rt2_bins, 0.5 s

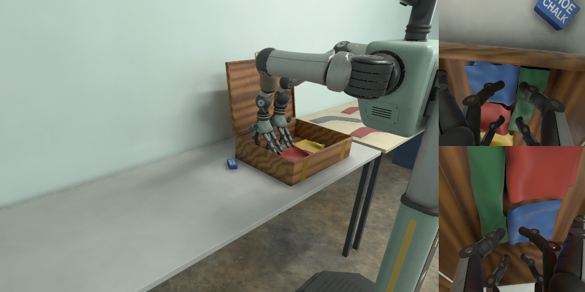R 586 -37 94, -5 17 -98, -100 -1 5, 23, tips 0 -21 145, 23 102 130, 0 20 147, -23 103 129. L 584 57 91, -5 -1 -100, 100 -1 -5, 24, tips 0 22 145, 23 -102 129, 0 -20 147, -23 -103 129. Base. Camera -290 1080 684, 70 -59 -41, -64 -77 2

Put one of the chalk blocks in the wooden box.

0 112 115 173 117 124 128 187 128 126 128 128 128 128 128 131 128 128 128 128 118 136 173 130 124 127 186 128 131 128 128 128 128 128 126 128 128 128 128 128 128 128
